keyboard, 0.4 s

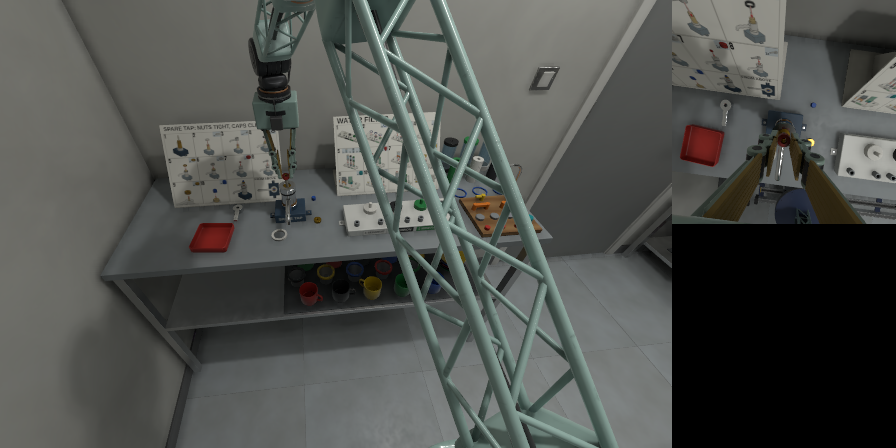R -168 541 823, -1 100 1, 99 0 10, 23. Camera 737, 0 69 72, 100 0 0

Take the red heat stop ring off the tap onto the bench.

> d11 r29 s42 x23
